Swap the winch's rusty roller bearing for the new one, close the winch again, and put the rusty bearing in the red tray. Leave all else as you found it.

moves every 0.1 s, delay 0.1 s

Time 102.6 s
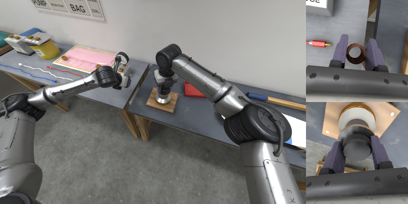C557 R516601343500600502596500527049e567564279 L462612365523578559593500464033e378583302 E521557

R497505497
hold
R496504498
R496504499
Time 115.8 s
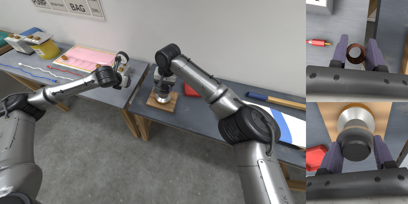C557 R515602343500600501401500512057e566567279 L462611365523578559593500464033e378583302 E521557

R500500500500447499500e501494500
R500500501500447500500
R500499501500448500500
R500499500500448499500
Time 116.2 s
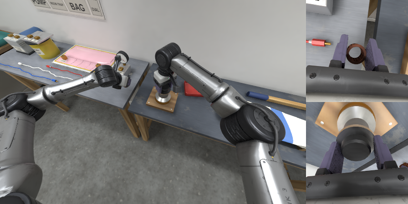C557 R515601343500600501421500439057e566565279 L462611365523578559593500464033e378582303 E521557

R500500500500447499500
R500500500500447499500e500497500
R500500500500448500500
R500500500500447500500
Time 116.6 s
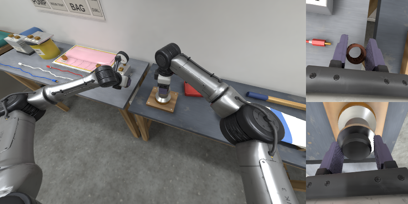C557 R515601343500600501478501402057e566565279 L462611365523578559593500464033e378582303 E521557

R500501500500447499500e501497501
R500500500500448499500
R500500500500448499500
R500500500500451500500
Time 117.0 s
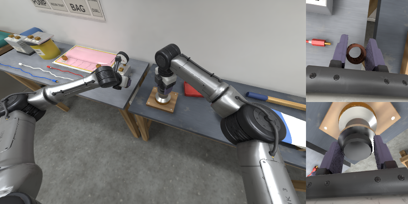C557 R515602343500600501553501415057e566565279 L462612365523578559593500464033e378583302 E521557

R500500500500469500500
R500500500500488500500
hold
R500500500500501500460
